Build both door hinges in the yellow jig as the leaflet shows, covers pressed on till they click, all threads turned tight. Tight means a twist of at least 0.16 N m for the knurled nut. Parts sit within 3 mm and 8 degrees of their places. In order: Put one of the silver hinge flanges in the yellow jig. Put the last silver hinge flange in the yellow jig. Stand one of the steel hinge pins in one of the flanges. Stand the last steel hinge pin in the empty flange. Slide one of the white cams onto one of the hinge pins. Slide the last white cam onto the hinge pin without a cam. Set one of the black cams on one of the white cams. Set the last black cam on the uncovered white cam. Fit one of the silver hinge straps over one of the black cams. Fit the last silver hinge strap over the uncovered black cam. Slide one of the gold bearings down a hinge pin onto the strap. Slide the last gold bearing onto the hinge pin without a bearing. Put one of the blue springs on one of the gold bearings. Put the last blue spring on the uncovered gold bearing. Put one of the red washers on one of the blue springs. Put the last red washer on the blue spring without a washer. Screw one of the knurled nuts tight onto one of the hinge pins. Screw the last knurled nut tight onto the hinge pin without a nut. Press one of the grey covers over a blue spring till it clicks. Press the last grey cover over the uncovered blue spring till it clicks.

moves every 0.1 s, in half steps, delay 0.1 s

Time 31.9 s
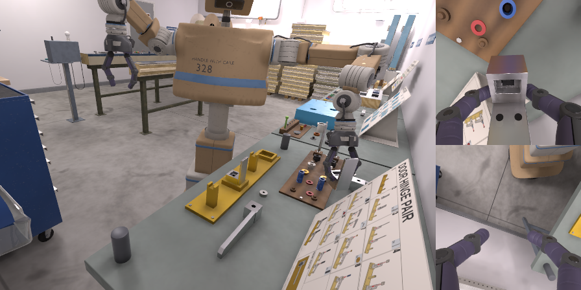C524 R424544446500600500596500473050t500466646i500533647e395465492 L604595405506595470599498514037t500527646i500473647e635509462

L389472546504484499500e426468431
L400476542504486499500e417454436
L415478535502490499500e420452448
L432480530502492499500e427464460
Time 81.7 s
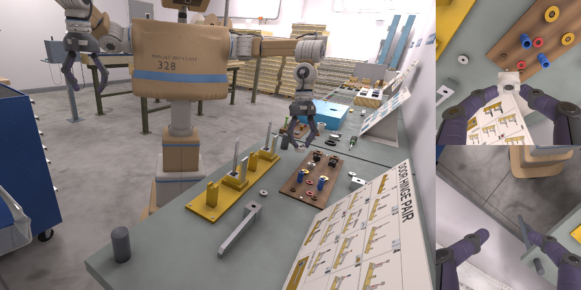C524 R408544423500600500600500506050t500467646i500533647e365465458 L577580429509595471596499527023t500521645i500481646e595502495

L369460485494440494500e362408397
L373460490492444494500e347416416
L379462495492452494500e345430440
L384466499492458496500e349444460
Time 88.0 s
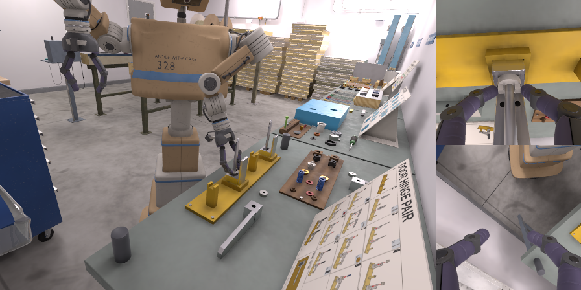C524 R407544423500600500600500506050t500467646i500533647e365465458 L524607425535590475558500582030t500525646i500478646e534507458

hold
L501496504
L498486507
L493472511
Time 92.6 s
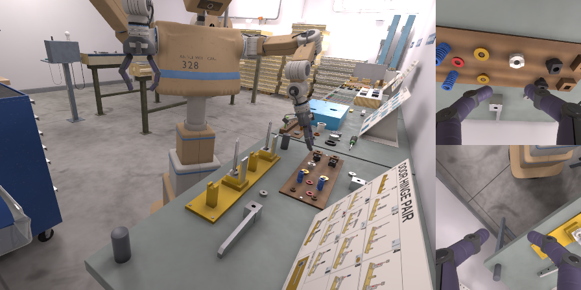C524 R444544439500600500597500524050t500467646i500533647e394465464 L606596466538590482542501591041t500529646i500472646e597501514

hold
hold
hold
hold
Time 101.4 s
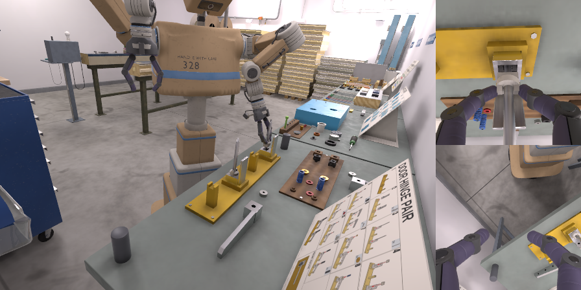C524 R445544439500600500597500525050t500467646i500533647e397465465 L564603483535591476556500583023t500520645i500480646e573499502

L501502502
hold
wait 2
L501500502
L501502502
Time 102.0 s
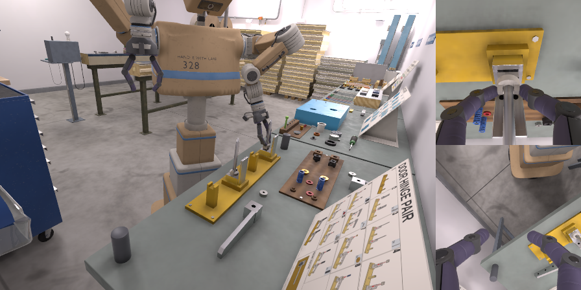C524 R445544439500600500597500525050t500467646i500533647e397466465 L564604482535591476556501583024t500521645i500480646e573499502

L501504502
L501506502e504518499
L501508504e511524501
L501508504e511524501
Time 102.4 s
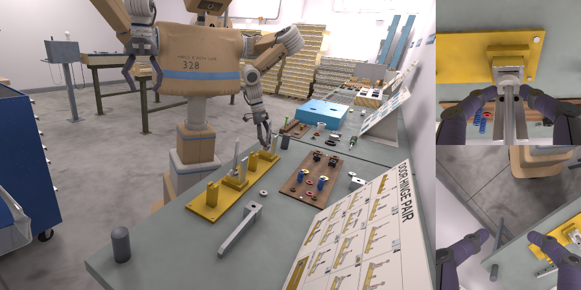C524 R445544439500600500597500525050t500466646i500533647e397465465 L564605482535591476556501583024t500521645i500480646e573501501

L501498502t500491498i500510498e503500501
L501492502t500493498i500508498
hold
Li500510497
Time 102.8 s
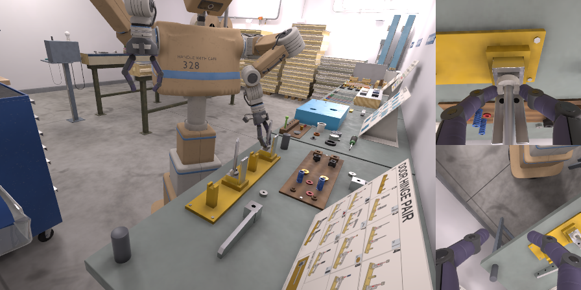C524 R445545439500600500597500525050t500467646i500533647e397466465 L564606482535591476556501583024t500520645i500480646e574502502

hold
hold
hold
L501496504500498500500
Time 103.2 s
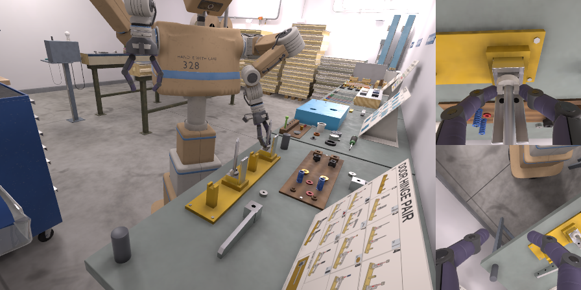C524 R445544439500600500597500525050t500467646i500533647e397466465 L564606482535591476556501583024t500521645i500480646e574502502

L499494504
L499496503500496500500
L501498502499494498500
L503498503
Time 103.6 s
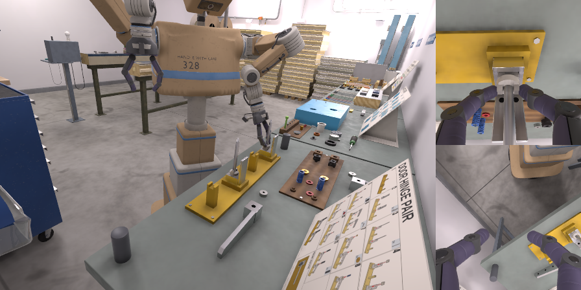C524 R445544439500600500597500525050t500467646i500533647e397466465 L564605482535591477554501584024t500521645i500480646e574502501

L503498503500506500500
L501498504500510500500
L500500506498508501500
L497500505498500501500
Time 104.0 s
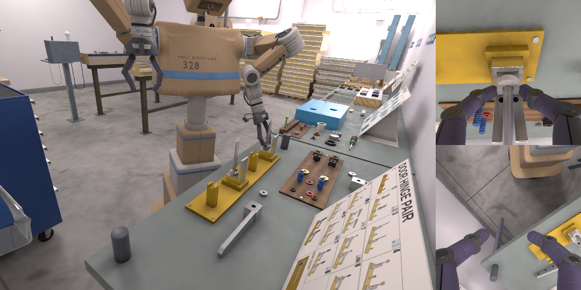C524 R445544439500600500597500525050t500467646i500533647e397466465 L564606482535590476557500582024t500521645i500480646e574502502

L497500503500492500500
L498498501500490500500
hold
L501498502500504500500
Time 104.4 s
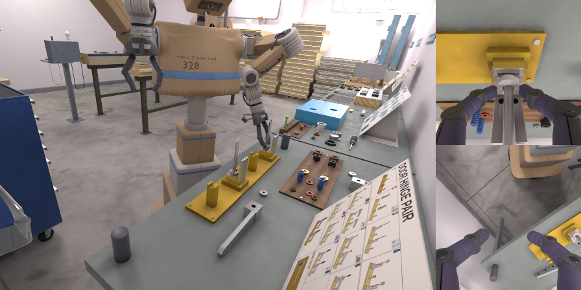C524 R445544439500600500597500525050t500467646i500533647e397466465 L564606482536590477553501585024t500521645i500480646e573503501

L503500501500510500500
L504500501500508500500
L505500503500500500500
hold
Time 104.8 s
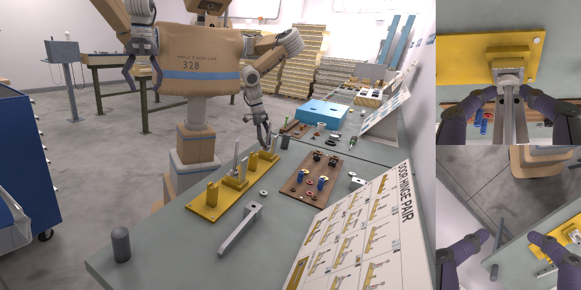C524 R445544439500600500597500525050t500467646i500533647e397466465 L564606482535590475557501582024t500521645i500480646e574503502

L499498504500496500500
L497500505
hold
L501502502
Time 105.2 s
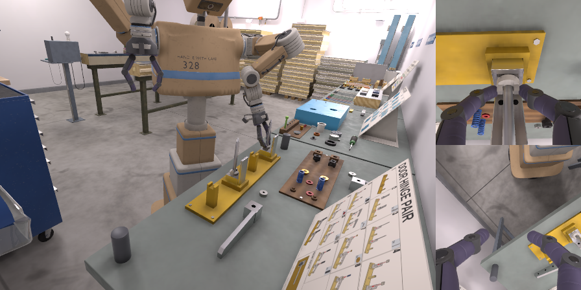C524 R445544439500600500597500525050t500467646i500533647e397466465 L564607483535590476555500583024t500521645i500480646e574503501

L501504502
L501504502
hold
hold
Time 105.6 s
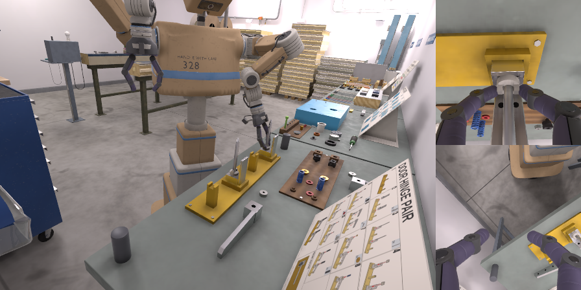C524 R445544439500600500597500525050t500467646i500533647e397466465 L564608482535590476555500583024t500521645i500480646e574504501

Lt500495498i500509497
Lt500497500i500504499
Lt500501500i500499500
Lt500502500i500497500
Lt500504500i500495500
Lt500507500i500493500
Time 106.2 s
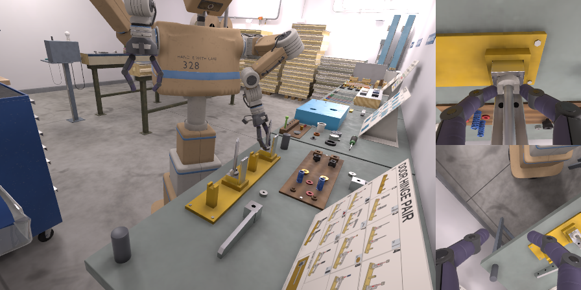C524 R445544439500600500597500525050t500467646i500533647e397466465 L564608482535590476555500583027t500522646i500478647e574504501

hold
hold
hold
L497488505
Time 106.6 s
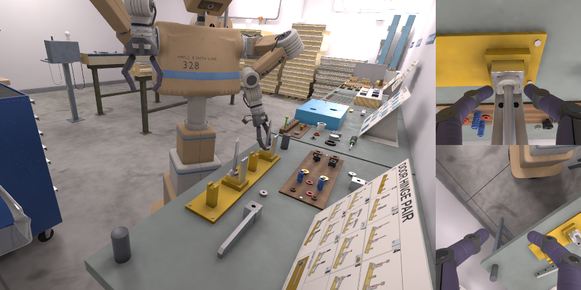C524 R445544439500600500597500525050t500467646i500533647e397466465 L564608482535590476555500583040t500529646i500472647e574504501

L492476509
L488458510
L487446512
L490426509
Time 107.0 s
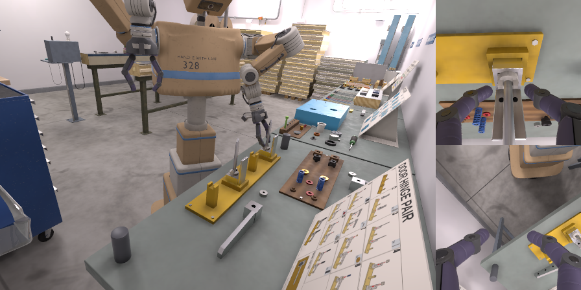C524 R445544439500600500597500525050t500467646i500533647e397466465 L563603483535590476555501583041t500529646i500471647e573501501

L495410506e505422523
L501394502e499396538
L501380502e498384553
L503382503503502501500e509398562
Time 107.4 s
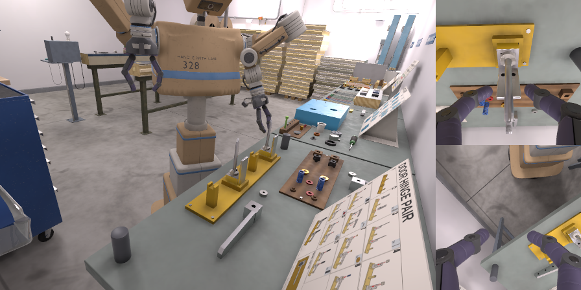C524 R445545439500600500597500525050t500467646i500533647e397466465 L562586484535590475555501583041t500529646i500471647e573485506

L506392505503508501500
L514416504505514503500
L524436503505518503500
L537460503505520503500
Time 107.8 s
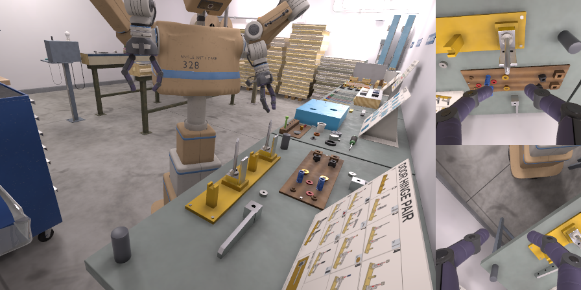C524 R444545439500600500597500525050t500467646i500533647e397465465 L563564485533591475560500580041t500529646i500471647e577467519

L548484506505522503500
L561508506505528503500
L571528505506536505500
L582550507506548505500
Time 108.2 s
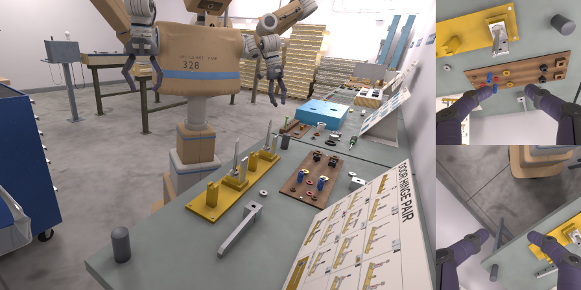C524 R445545439500600500597500525050t500466646i500533647e397465465 L572560485526593473573499569041t500529646i500471647e590467530

L589568509504558505500e606598577
L593580510501568504500e604624595
L597584509497572503500e581630602
L602586510494572502500e554612598
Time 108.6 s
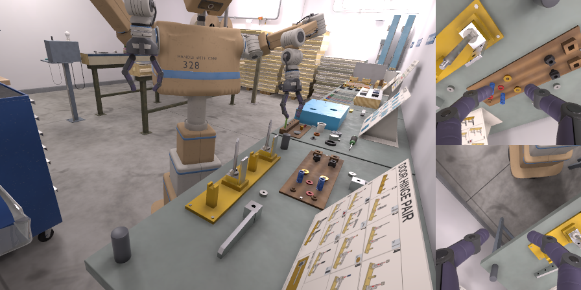C524 R445544439500600500597500525050t500467646i500533647e397466465 L592576486508595469596501528041t500529646i500471647e616493552

L602586510492572501500e531590576
L595580508490564501500e514566544
L592578506487556500500
L582568506487544498500
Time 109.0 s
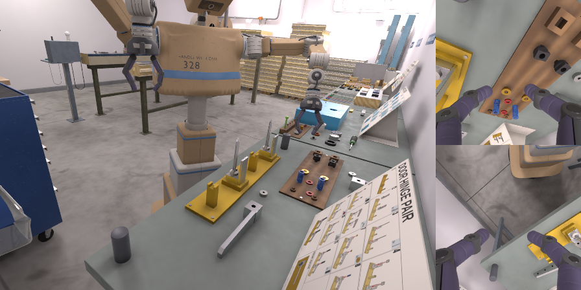C524 R445544439500600500597500525050t500467646i500533647e397466465 L610592487492593465599503485041t500529646i500471647e620506562

L566556504489534497500
L549542501491522499500
L534528500
L517514501497504499500
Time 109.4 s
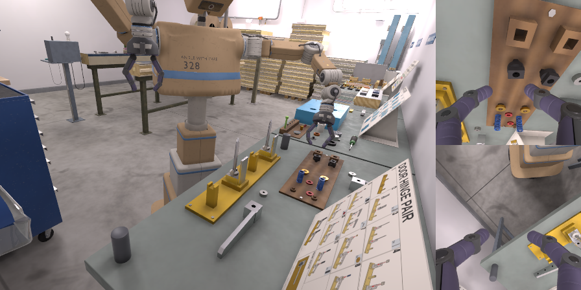C524 R445544439500600500597500525050t500467646i500533647e397466465 L625605488483591462592501461041t500529646i500471647e620512560

L504504501
L498498501
hold
hold
hold
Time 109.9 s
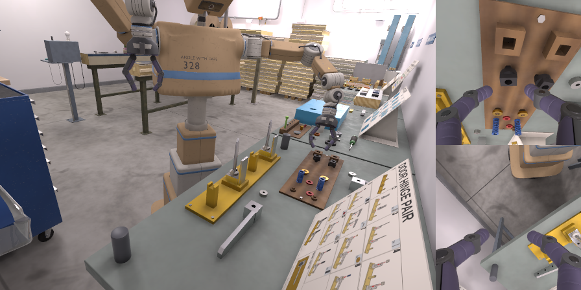C524 R445544439500600500597500525050t500467646i500533647e397466465 L628607488482590461591500459041t500529646i500471647e620513559

L496496501
L494494500
hold
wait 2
L494508495
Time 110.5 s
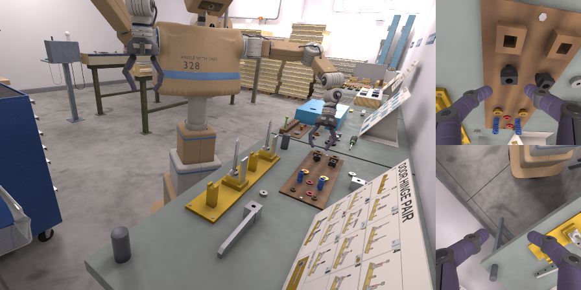C524 R445544439500600500597500525050t500467646i500533647e397466465 L627607487482591461591500459041t500529646i500471647e620513559

L493518490
L491524486
L491524486499502498500
L492524488
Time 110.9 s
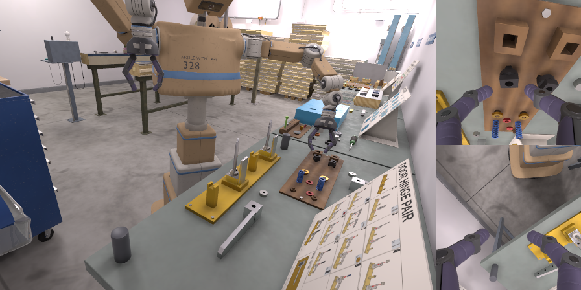C524 R445544439500600500597500525050t500467646i500533647e397466465 L626611486482591462591500459041t500529646i500471647e619515556

L493520492
L494514494
L496508495
L496504499
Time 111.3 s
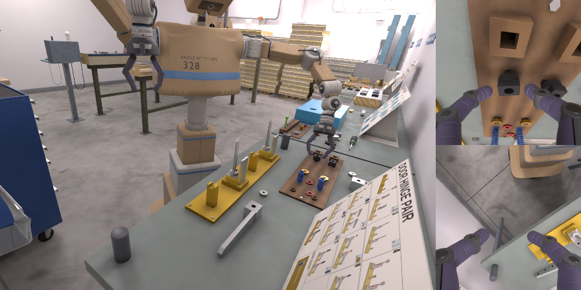C524 R445544439500600500597500525050t500467646i500533647e397466465 L625616483482591462591500458041t500529646i500471647e618518552

hold
hold
hold
L498496501t500489500i500512500
Lt500488500
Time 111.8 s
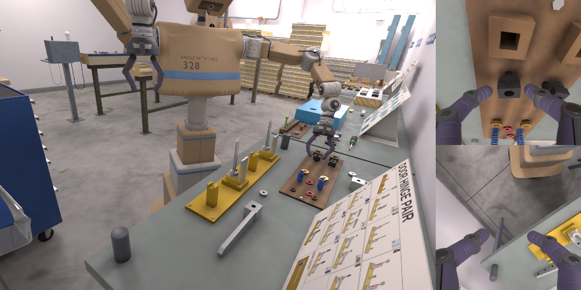C524 R445544439500600500597500525050t500467646i500533647e397466465 L625617483482591461591500458041t500529646i500471647e618519552

Lt500492500i500508500
Lt500497499i500506498
Lt500492496i500515494
Lt500486494i500522491
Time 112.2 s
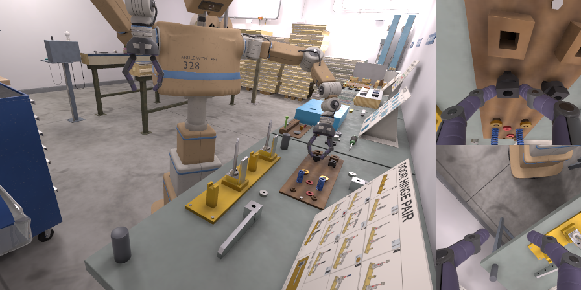C524 R445544439500600500597500525050t500466646i500533647e397466465 L625617483483591461591500458026t500521646i500479647e618519552

L498488501t500485494
L498476501t500485495i500521492
L496460501
L497444503
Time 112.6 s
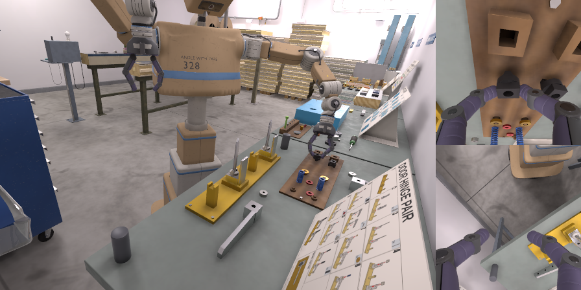C524 R445544439500600500597500525050t500467646i500533647e397466465 L625615483483591461591500458023t500520645i500480646e618518553

L492436502500498500500
L484438501503494501500
L466440500505484503500
L449438499509470501500
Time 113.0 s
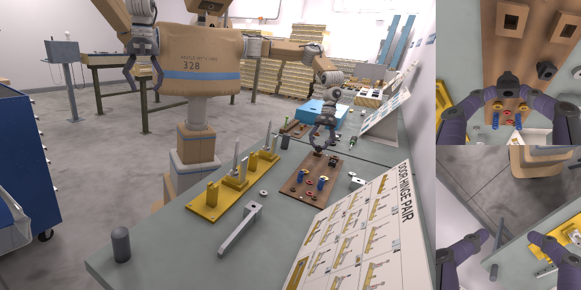C524 R445544439500600500597500525050t500467646i500533647e397466465 L624603483483591461592500460023t500520646i500480646e620512557

L429434500511456501500
L413432498512442498500
L403434499512430498500
L399440499508424498500
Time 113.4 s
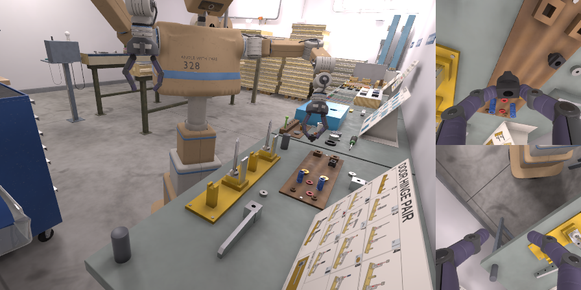C524 R445544439500600500597500525050t500467646i500533647e397466465 L609589483497593464600501496023t500520646i500480646e619505557

L394442496505420496500
L394442496501420496500e437422369
L392442497496424495500e404394363
L395444500494430494500e372382375
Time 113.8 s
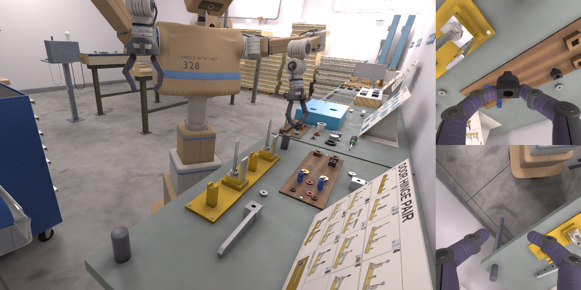C524 R445544439500600500597500525050t500467646i500533647e397466465 L590578482516594469590500544023t500520646i500480646e612495540

L402448502492438494500e360392402
L417456503492452496500e369412437
L436466504495468497500e399440465
L454474502499484498500e438468482
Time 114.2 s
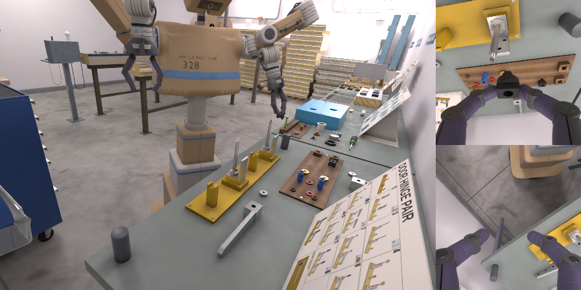C524 R444545439500600500597500525050t500467646i500533647e397465465 L571568482532591474563500578023t500520646i500480646e586473520

L473484502e468488491
L490492501
hold
hold
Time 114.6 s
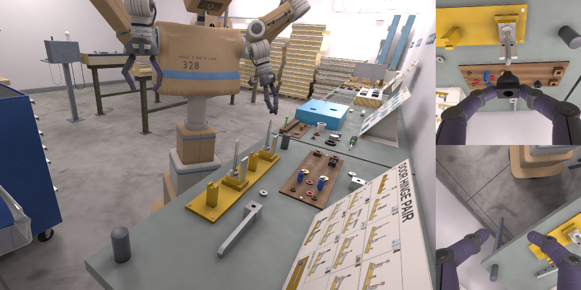C524 R445545439500600500597500525050t500466646i500533647e397466465 L565564482535590476557500582023t500520646i500480646e577469518

hold
hold
L502500506
hold
hold
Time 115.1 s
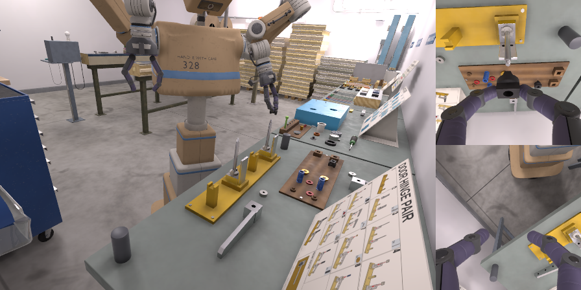C524 R445544439500600500597500525050t500467646i500533647e397466465 L565565482535591476557500582023t500520646i500480646e577469518

hold
L499506504
L497516505499500503500
L497520505
L497518505
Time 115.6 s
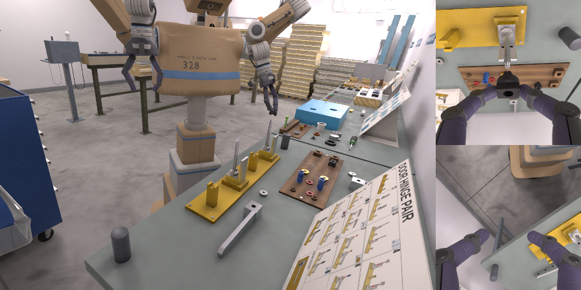C524 R445544439500600500597500525050t500467646i500533647e397466465 L565567482534591476557500582023t500520646i500480646e578470517

L497520505
L499522503
L501522502
L501522504
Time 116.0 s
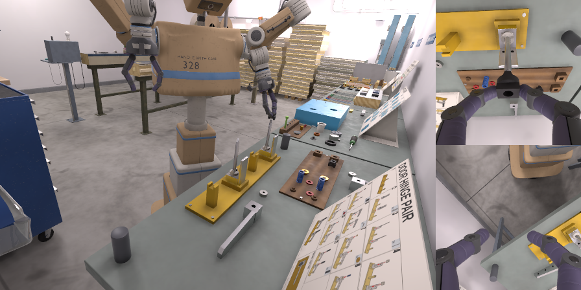C524 R445544439500600500597500525050t500467646i500533647e397466465 L564571482534591476557501582023t500520646i500480646e577473515

L501522504
L501524502
L499530503
L499536503
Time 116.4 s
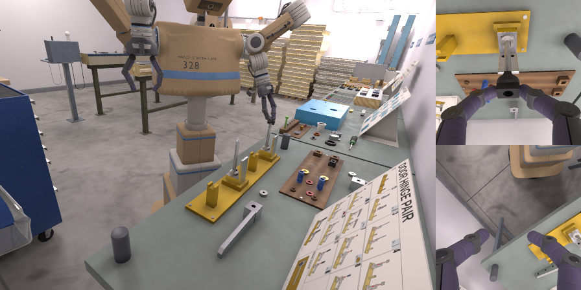C524 R445544439500600500597500525050t500467646i500533647e397466465 L564577482534591476557501582023t500520646i500480646e577477512

L499548504
L501556504e492544475
L501564504
L499566503
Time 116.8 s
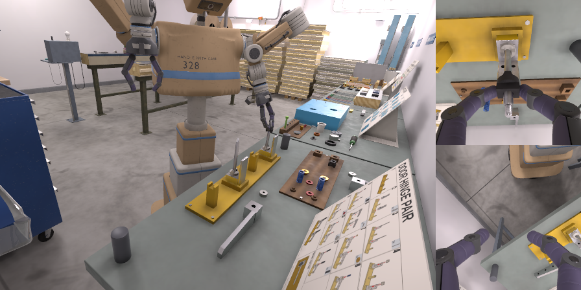C524 R445544439500600500597500525050t500467646i500533647e397465465 L564587482534591476557501582023t500520646i500480646e576485507

L499560503
L501550502
L501536504
L501524504
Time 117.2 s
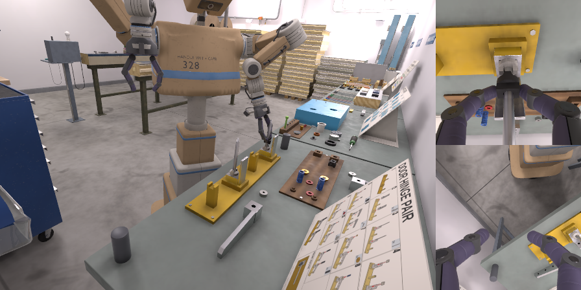C524 R445544439500600500597500525050t500467646i500533647e397465465 L564600482534591476557501582023t500520646i500480646e575496503

L501512502
hold
hold
hold
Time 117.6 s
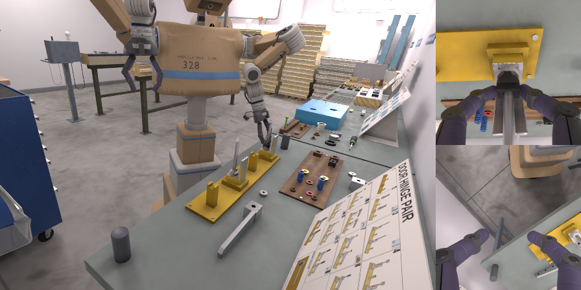C524 R445544439500600500597500525050t500466646i500533647e397465465 L564603482534591476557501582023t500520646i500480646e574499502

Lt500492498i500511497
Lt500499500i500501500
Lt500502500i500498500
Lt500504500i500496500
Lt500507500i500493500
Lt500508500i500493500
Lt500505500i500495500
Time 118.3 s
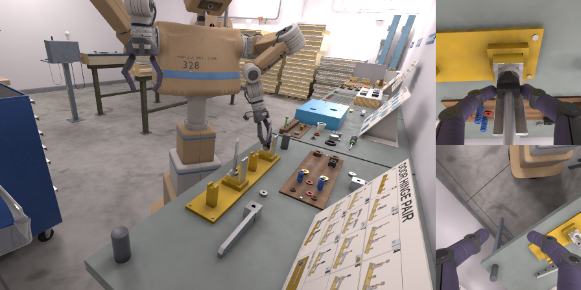C524 R445545439500600500597500525050t500467646i500533647e397465465 L564604482534591476557501582032t500525646i500476646e575499502

hold
L497490505
L492476509
L489460512
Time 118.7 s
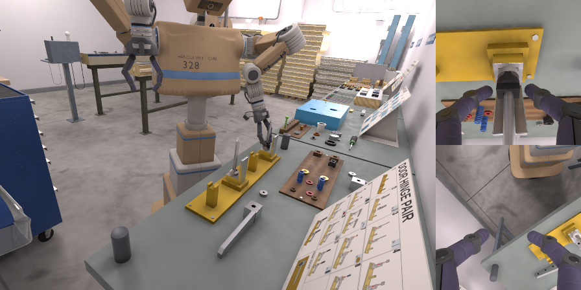C524 R445544439500600500597500525050t500467646i500533647e397465465 L564603482534591475557501582042t500530646i500472646e574499502

L489444512e490450509
L492426509
L495410506
L501404504
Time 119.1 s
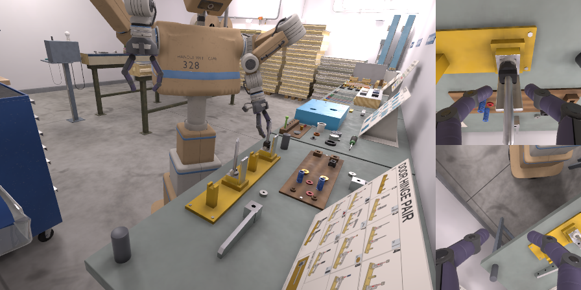C524 R445544439500600500597500525050t500467646i500533647e397465465 L562592484534591475557501582042t500530646i500471646e573489504

L509410501
L519424500500496500500
L530440497
L542462495502494499500
